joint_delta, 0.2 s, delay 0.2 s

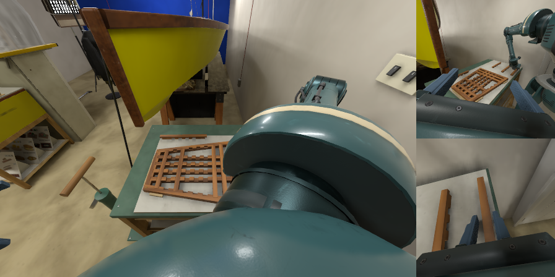R joints 34 91 -124 129 38 -76 30, -73 -464 52, -59 -45 -67, -61 79 0, 30. L joints 35 28 -18 89 -58 89 -77, 446 97 335, -25 -97 -7, -94 26 -21, 110. Torso joints 460. Base. Head -53 43. Camera 79 -66 613, 44 -58 -69, -80 -60 0

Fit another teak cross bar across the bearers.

R495477499479504510509500
